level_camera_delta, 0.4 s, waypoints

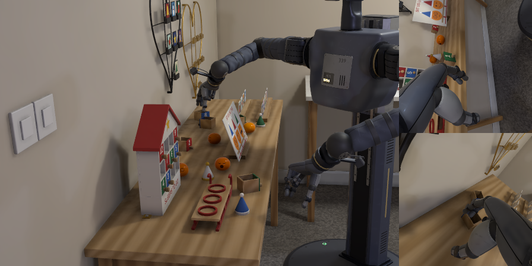R -12 534 2175, -23 97 4, -20 -9 98, 73, tips 15 3 125, 24 90 126, 6 91 125, -10 40 66, -22 39 59. L 263 631 1388, -40 91 -14, 33 0 -94, 72, tips 15 -3 124, 24 -90 126, 6 -90 126, -10 -40 66, -21 -39 59. Base. Camera 667, -1 29 96, 100 4 0

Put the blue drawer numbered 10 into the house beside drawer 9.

R516529574492548516499t500500500i500499500m500500500r500500500l501500500 L500500500500500500501t500500500i500500500m500500500l499500500 B500500500
